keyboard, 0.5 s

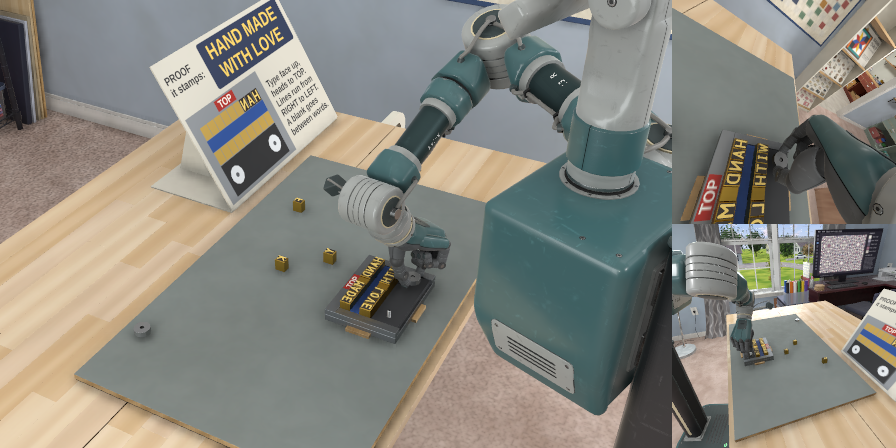R 119 835 1038, 2 100 2, 75 -3 66, 9, tips 13 30 124, 16 64 125, 6 43 69, -9 40 61, -21 40 55. Camera 885, 0 58 82, 100 0 0

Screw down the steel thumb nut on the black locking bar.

> r1 q22 z4 thumb -4 -15 3 index -2 15 4 middle 0 0 2 ring 0 0 2 little 0 -1 1
